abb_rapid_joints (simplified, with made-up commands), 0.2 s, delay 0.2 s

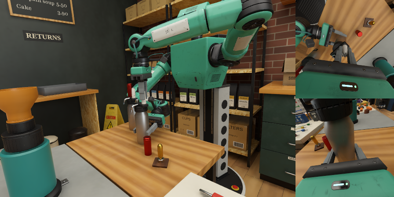R joints 54 7 -92 95 -22 -64 -94, 595 181 54, 87 42 -25, 44 -90 -1, 60. L joints 111 41 -111 101 104 -80 5, 590 206 212, -1 -1 -100, 77 63 -1, 17. Torso joints 616. Base. Camera 908 788 323, -49 -85 -18, -86 51 -6
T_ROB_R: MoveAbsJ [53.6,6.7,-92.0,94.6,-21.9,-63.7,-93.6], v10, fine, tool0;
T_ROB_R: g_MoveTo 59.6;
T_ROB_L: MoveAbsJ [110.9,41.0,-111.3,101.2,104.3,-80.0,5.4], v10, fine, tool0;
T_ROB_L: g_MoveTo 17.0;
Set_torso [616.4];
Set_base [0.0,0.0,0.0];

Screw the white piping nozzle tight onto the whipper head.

T_ROB_R: MoveAbsJ [53.7,6.7,-92.1,94.7,-21.6,-63.7,-93.9], v10, fine, tool0;
T_ROB_R: g_MoveTo 48.3;
T_ROB_L: MoveAbsJ [108.3,41.8,-107.8,101.7,101.8,-81.8,-50.9], v80, fine, tool0;
T_ROB_L: g_MoveTo 0.0;
Set_base [0.1,-0.1,0.0];
